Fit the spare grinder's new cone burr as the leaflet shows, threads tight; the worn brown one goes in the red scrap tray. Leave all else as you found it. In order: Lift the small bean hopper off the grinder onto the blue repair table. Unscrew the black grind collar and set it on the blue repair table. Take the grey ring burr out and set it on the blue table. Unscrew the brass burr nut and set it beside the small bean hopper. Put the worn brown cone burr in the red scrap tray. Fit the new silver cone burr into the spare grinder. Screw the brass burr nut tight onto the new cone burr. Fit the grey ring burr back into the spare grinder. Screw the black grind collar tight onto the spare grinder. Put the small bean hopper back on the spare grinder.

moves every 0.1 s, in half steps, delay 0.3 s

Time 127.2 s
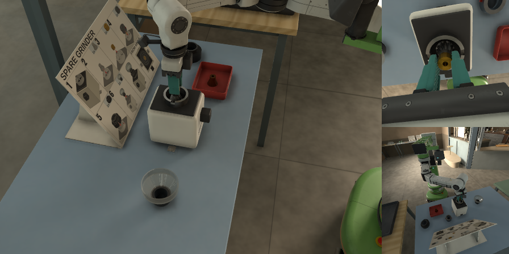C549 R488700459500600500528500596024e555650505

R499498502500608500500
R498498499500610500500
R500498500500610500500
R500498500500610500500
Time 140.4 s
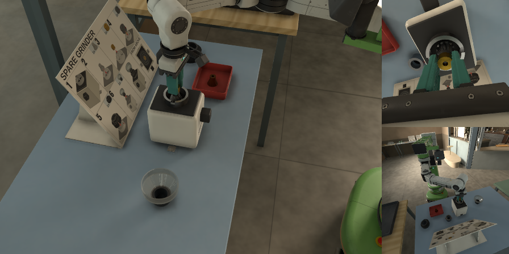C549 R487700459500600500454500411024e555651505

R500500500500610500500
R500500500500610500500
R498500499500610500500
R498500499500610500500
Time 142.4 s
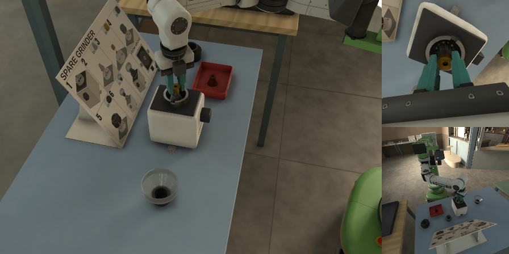C549 R487701458500600500595500530024e555650505

R500500500500602500510
R500500500500566500500
R500500500500526500500
hold
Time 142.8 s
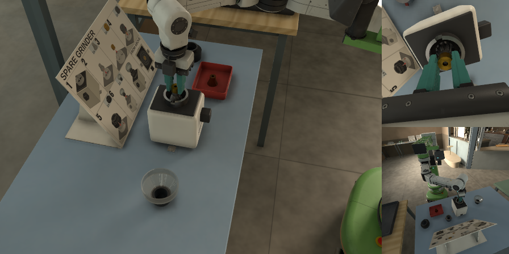C549 R487701458500600500589500454024e555650505

hold
R500498500
hold
hold
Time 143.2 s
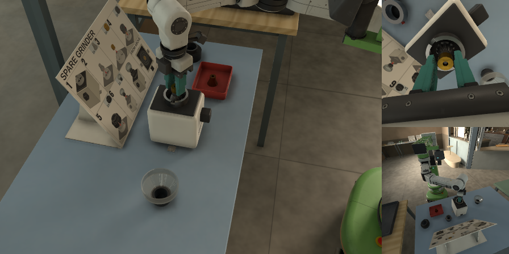C549 R487701459500600500571500430034e555650505

hold
R500500500500456500500
R500500500500414500500
R502500501500392500500
R502498501500390500500
R500498500500390500500
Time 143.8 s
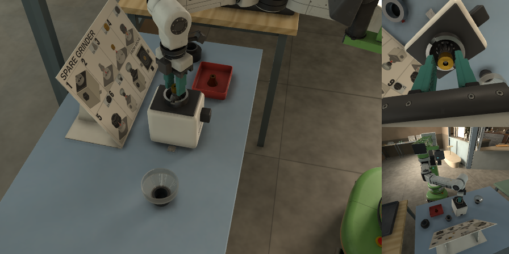C549 R487701459500600500579500438034e555650505

R500498500500392500500
R500500500500392500500
R500500500499390502500
R501500498499390502500
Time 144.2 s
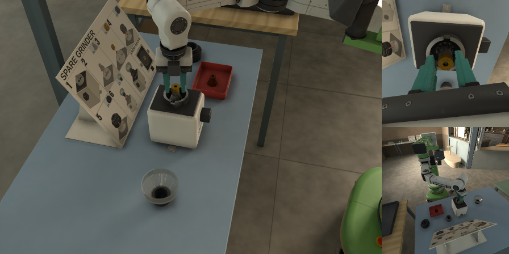C549 R487701459500600500599500511034e555650505

R502498501500390500500
R500498500500390500500
R500500500500390500500
R500500500500390500500
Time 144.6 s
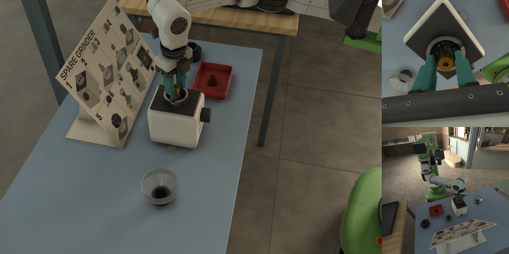C549 R487701459500600499563500578034e555650505

R500500500500390500500
R500498500499390502500
R500498500499392502500
R502500501500392500500e501508503
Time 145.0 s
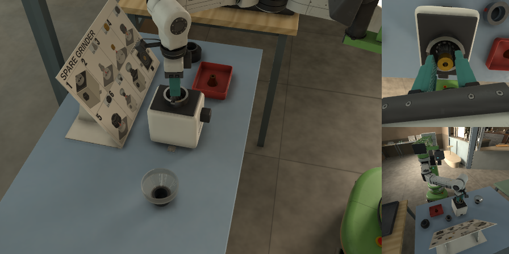C549 R487701459500600500489500599034e555650505

R501500498500390500500
R501500498500390500500
R500498500500398500500
R500498500500434500500
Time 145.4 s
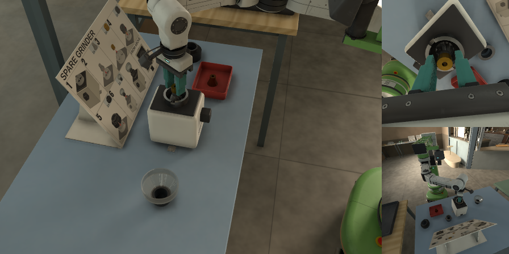C549 R487701459500600500422500563034e555650505

R500500500500474500500
hold
R500500500500500500479
hold
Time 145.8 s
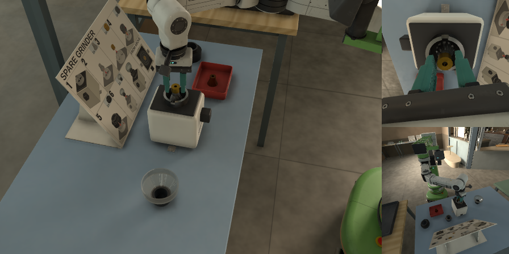C549 R487701459500600500400500504034e555651505

hold
hold
hold
hold
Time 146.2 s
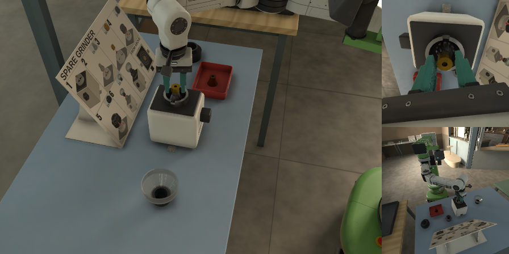C549 R487701459500600500400500499033e555651505

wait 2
R500498500500544500500
R500498500500588500500
R500498500500608500500
R500498500500610500500
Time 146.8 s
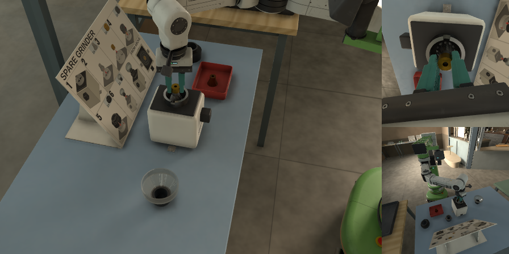C549 R487701459500600500400500499024e555651505

R500498500500610500500
R500498500500610500500
R500498500500610500500
R500498500500610500500
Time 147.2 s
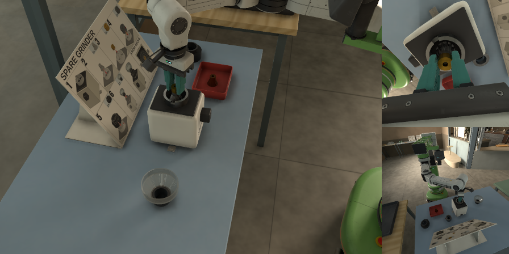C549 R487701459500600500422500563024e555651505

R500498500500610500500
R500498500500610500500
R500498500500610500500
R500498500500610500500e500506500
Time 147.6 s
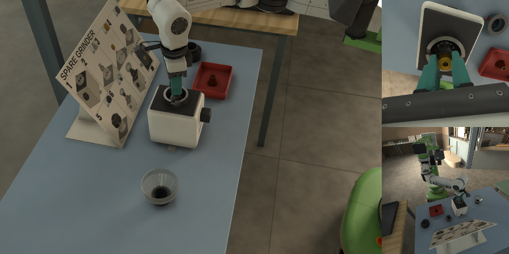C549 R487701459500600500489500599024e555650505

R500498500500610500500
R500498500500610500500
R500498500500610500500
R500498500500610500500
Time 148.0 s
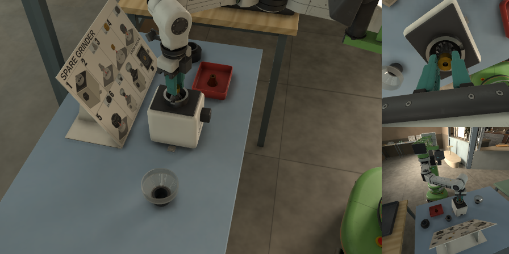C549 R487701459500600500555500584024e555650505

R500498500500608500500
R500498500500608500500
R498498499500610500500
R498498499500604500510
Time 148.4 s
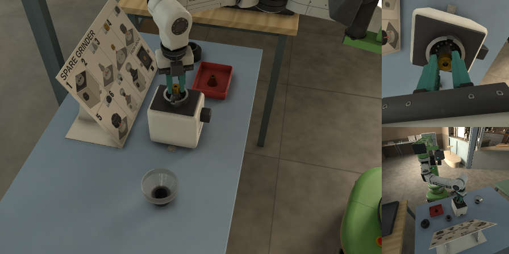C549 R487701459500600500599500510024e555651505

R500498500500568500500
hold
hold
R500500500500502500500
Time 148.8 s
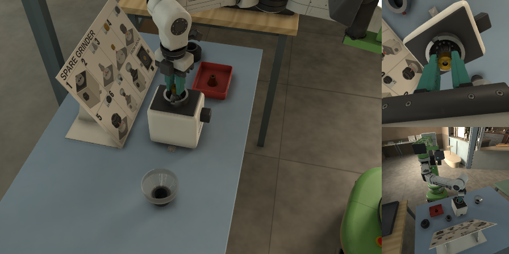C549 R487701458500600500579500439023e555650505

hold
hold
hold
R502498501500456500500
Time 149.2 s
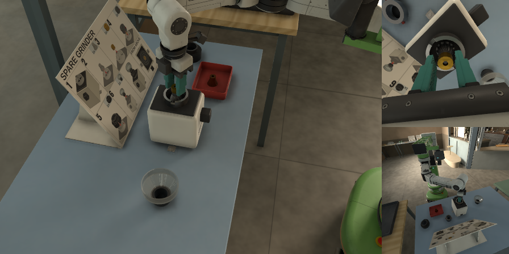C549 R487701459500600500571500430034e555650505

R502498501500412500500
R500498500500392500500
R500500500500398500500
R500500500500434500500
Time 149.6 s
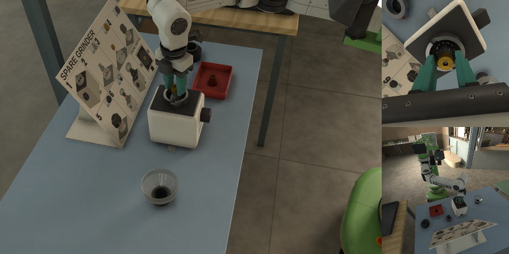C549 R487701459500600500578500438034e555650505

hold
R500498500500496500500
R501498498500500500479
hold
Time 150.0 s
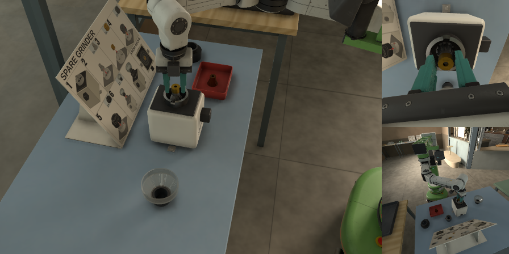C549 R487701459500600500600500500034e555650505

R500500500
hold
hold
hold
hold
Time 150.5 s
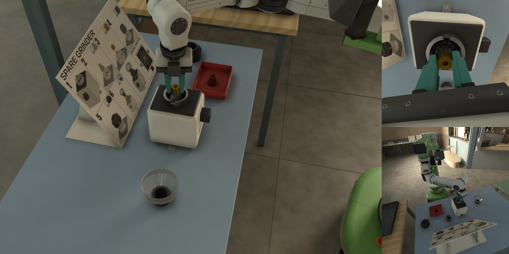C549 R487701458500600500600500501023e555650505

hold
R499500502500512500500
R499500502500522500500
R499500502500520500500
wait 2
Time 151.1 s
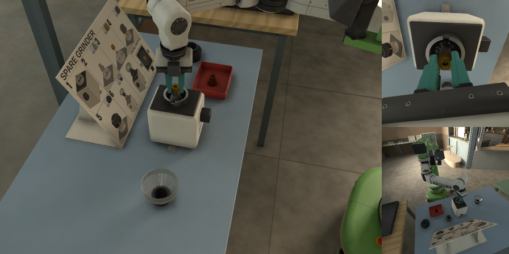C549 R487701458500600500600500499023e555650505

R500500500500506500517
hold
hold
hold
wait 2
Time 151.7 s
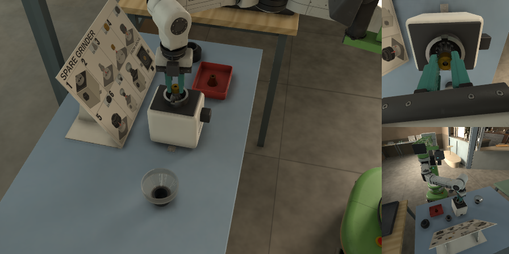C549 R487701459500600500600500492023e555650505

hold
hold
R500494500
R500476500501498503500
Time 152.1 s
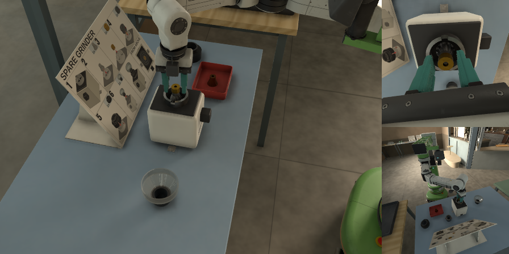C549 R487701459500600500600500490040e555650505

R499454506501490507533
R492442532502470517500
R485446564508448529500
R481472589513436536500
R479504597516434538500
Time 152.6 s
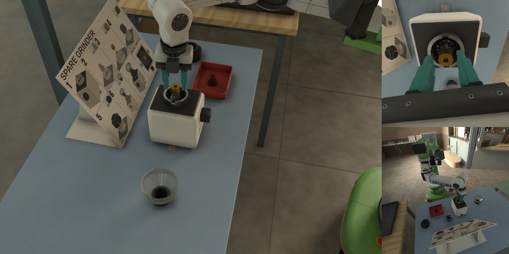C549 R487696459498600500600502493040e556648505

R479532593521436538500e549524605
R481550585524438535500
R483568572529438535500
R486580562535440536500
